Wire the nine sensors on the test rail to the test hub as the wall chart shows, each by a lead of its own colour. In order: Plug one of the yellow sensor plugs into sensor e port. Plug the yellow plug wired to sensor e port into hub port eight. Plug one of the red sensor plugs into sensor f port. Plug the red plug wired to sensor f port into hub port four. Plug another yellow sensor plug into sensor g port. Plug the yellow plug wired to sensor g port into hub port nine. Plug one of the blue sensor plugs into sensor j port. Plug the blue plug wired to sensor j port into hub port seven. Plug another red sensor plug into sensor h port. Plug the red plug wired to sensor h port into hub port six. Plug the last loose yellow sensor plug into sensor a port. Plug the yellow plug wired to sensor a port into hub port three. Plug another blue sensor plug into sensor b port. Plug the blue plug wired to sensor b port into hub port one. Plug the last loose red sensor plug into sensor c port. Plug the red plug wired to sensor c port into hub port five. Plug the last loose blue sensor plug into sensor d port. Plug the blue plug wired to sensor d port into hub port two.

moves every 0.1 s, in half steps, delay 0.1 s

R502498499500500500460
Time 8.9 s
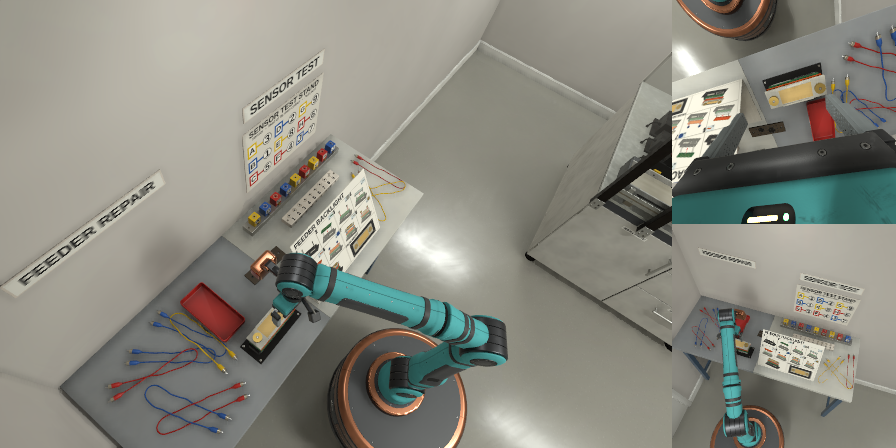C558 R511765337500600500437500422110

R504492507501502502460
R506486521501506502460
R512476544505512503480
R517468570509520504500
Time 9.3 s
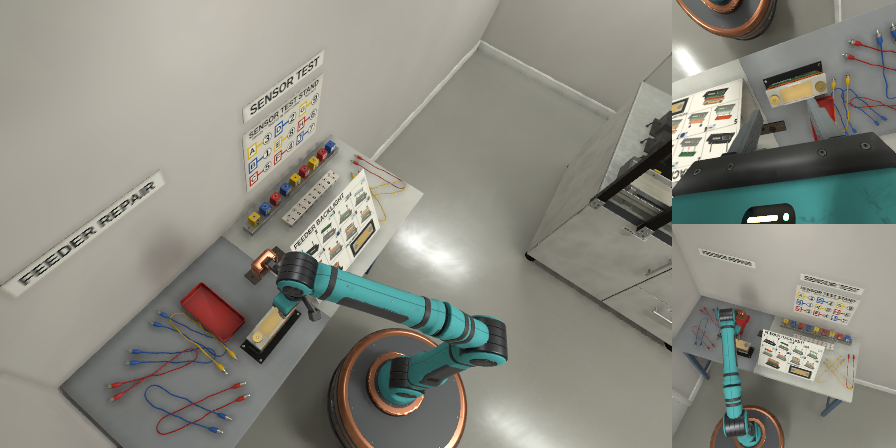C558 R511765338500600500437500423062

R525464599517530502500
R532460626527542499500
R537462645534552495500
R540466657541560489500
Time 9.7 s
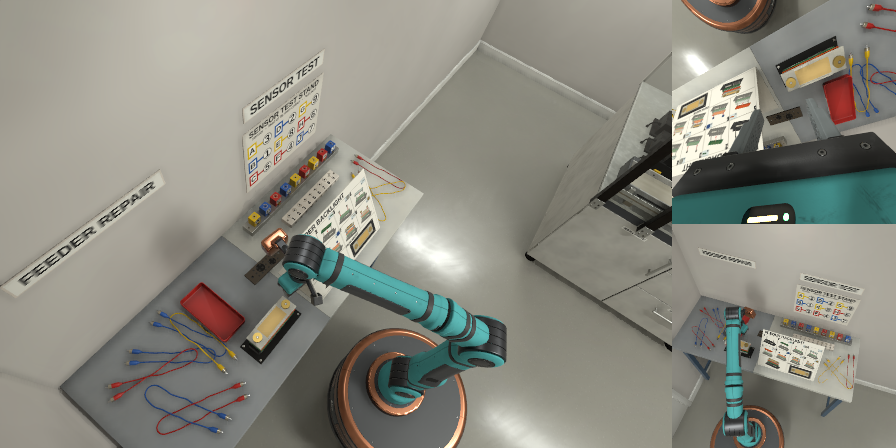C558 R515759353500600509425505434060

R541472661544564486500
R544476662545564484500
R546482662545564482500
R548486661545564482500
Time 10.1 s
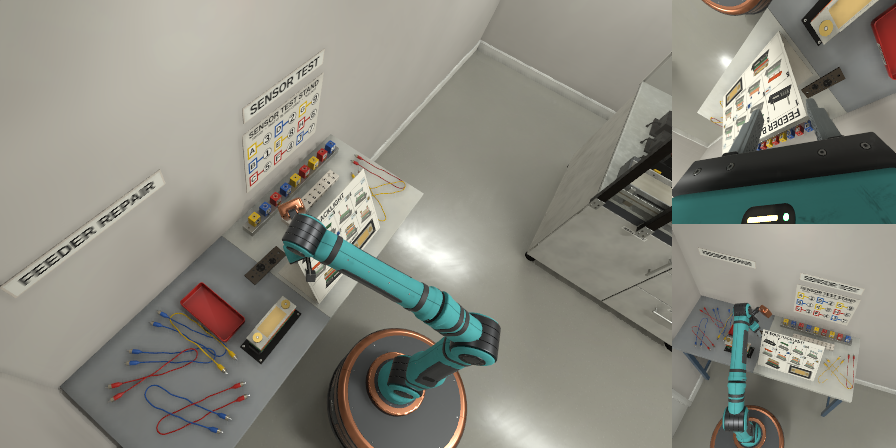C558 R520755377512595527409521465060

R548494661546564479500
R547498659546562477500
R548504657547562475500
R548510657547560473500
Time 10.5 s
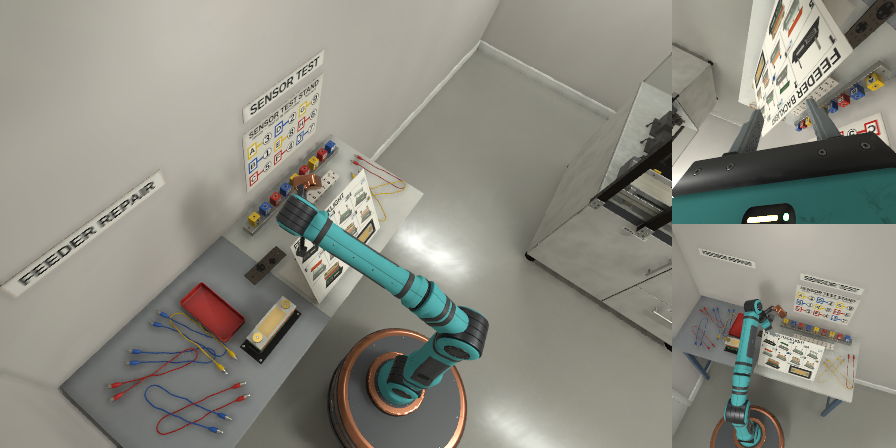C558 R527755401533586540406535502060

R549518652544558472500
R548528649538552471500
R544538631528542474500
R539546607517532479500
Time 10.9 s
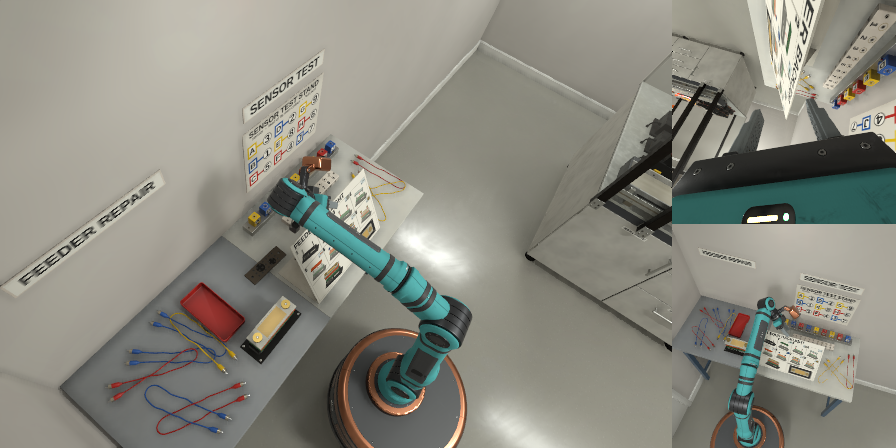C558 R534758423556571544417543537060

R533546576508520483500
R527540545501512487500
R516530523
R510518508
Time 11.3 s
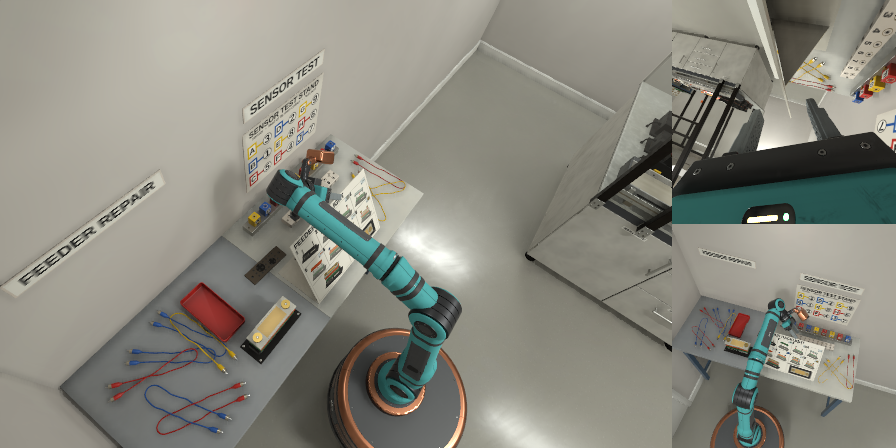C558 R539765435567563539426548548060

hold
R504502499499500498500
R502500499
hold
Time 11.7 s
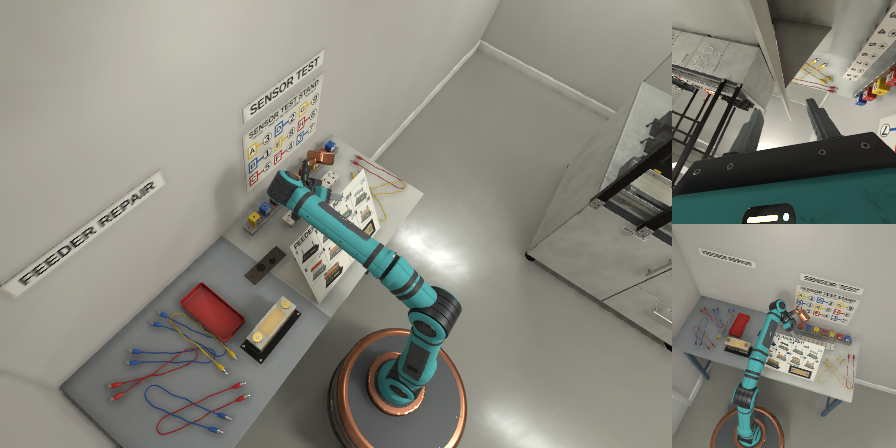C558 R540766436568563539427549548060

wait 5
R503496497
hold
hold
hold
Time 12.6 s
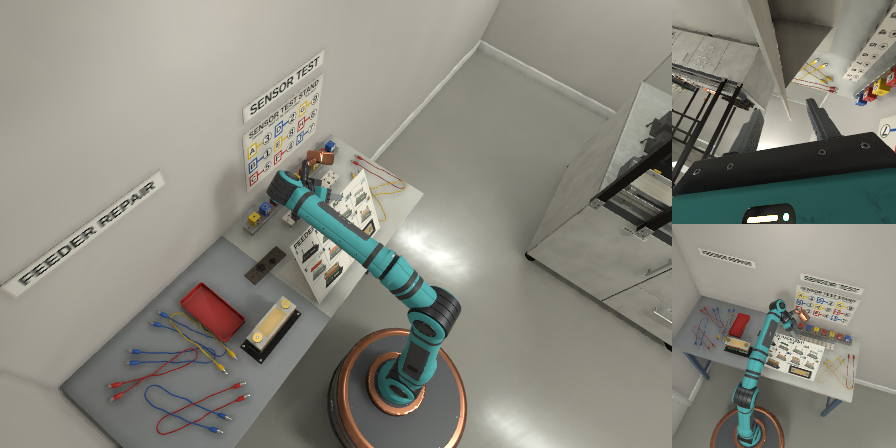C558 R540767436568562539427550548060

hold
R502506493
R505516488500502500485
R510526483
R514532484500500500485
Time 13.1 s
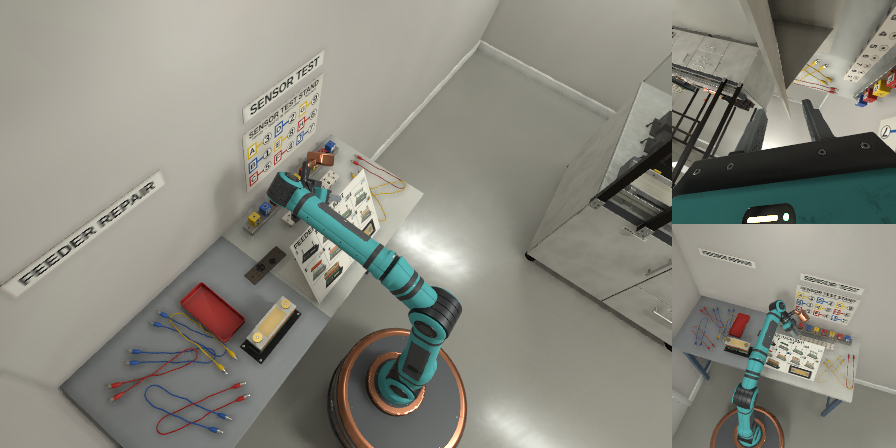C558 R540768435568562538428550548045

R517532485
R516528490500500500487
R511520493
hold
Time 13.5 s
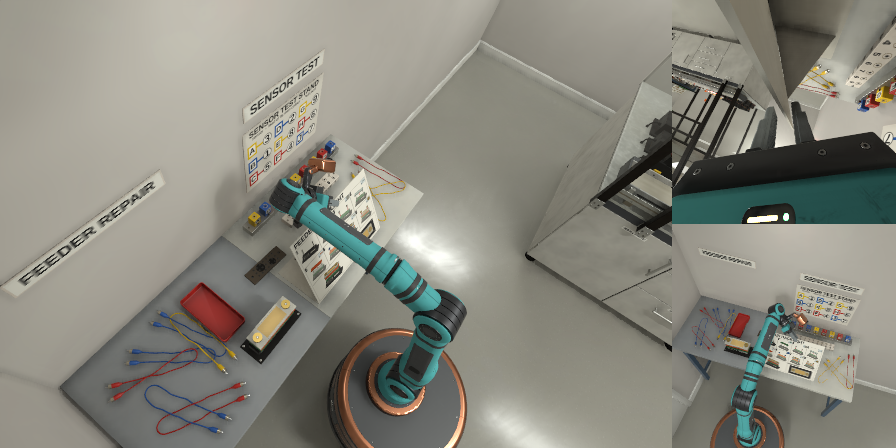C558 R542772433568562538428550548022

R505504497
R503500497
hold
R501498498501500502478
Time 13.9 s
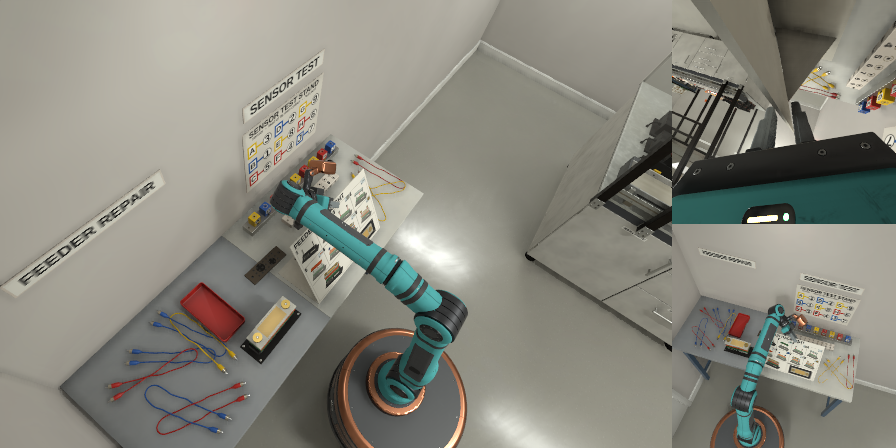C558 R542774433568562538428550548022

hold
hold
hold
hold
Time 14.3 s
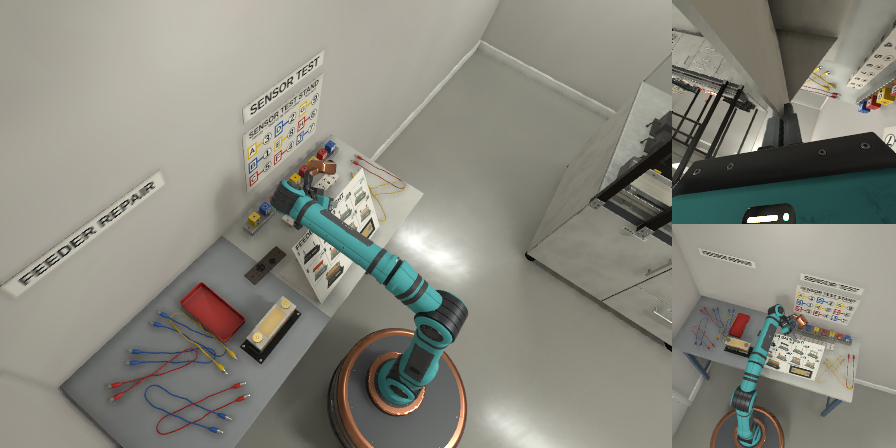C558 R542774433568562538428550548003

hold
R503486497
R507476494
R517464485498496501500
R526458474500492500500
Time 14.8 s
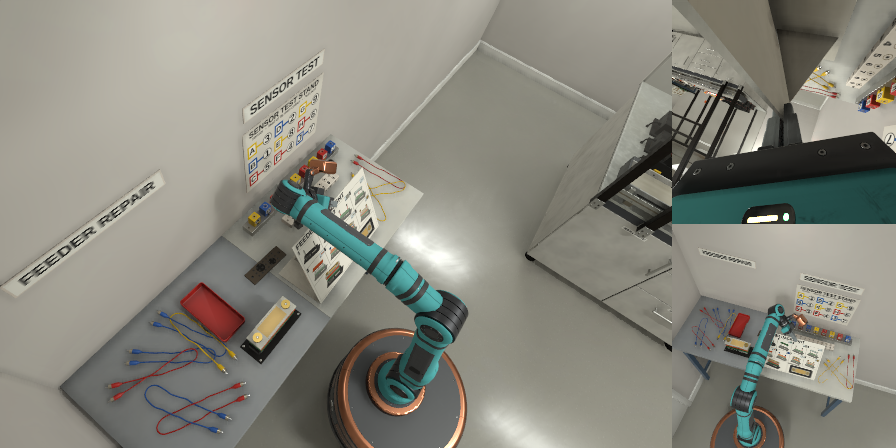C558 R543772433568563538427549548003

R533462462499482498500
R537470453499472498500
R539480446499464498500
R540488442498460501500
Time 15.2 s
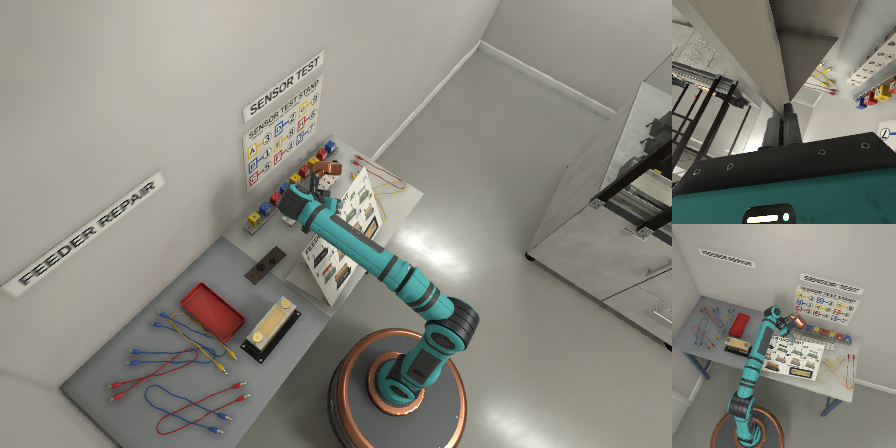C558 R546768428565562543424549543003

R537494438498456501500
R536496434498454501500
R528498428498454501500
R517498425498454501500
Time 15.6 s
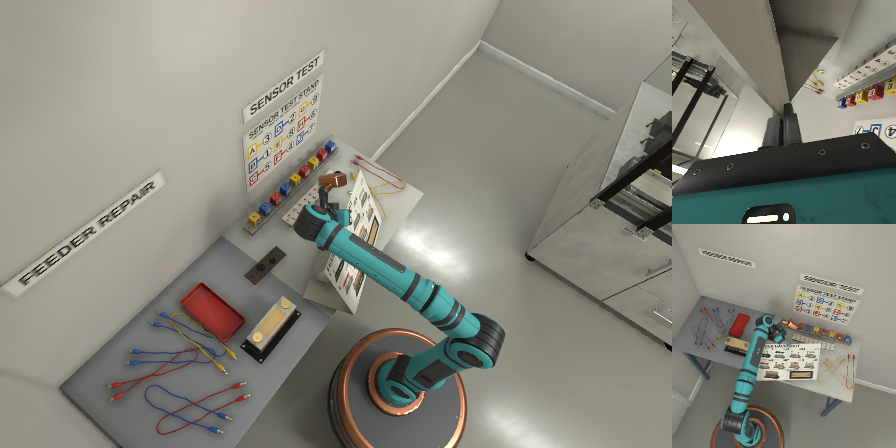C558 R552767420554562557417549525003

R498496424498454501500
R478494425499454498500
R458494430499454498500
R446492438499454498500
